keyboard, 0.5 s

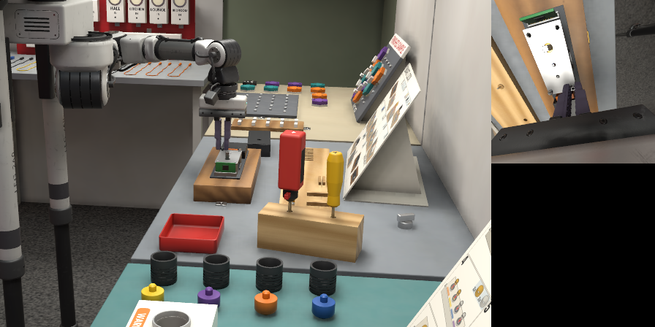R -46 456 1706, 0 100 1, -100 0 9, 8. Base. Camera 1405, 1 28 96, 100 -2 0

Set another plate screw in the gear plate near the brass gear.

> z7
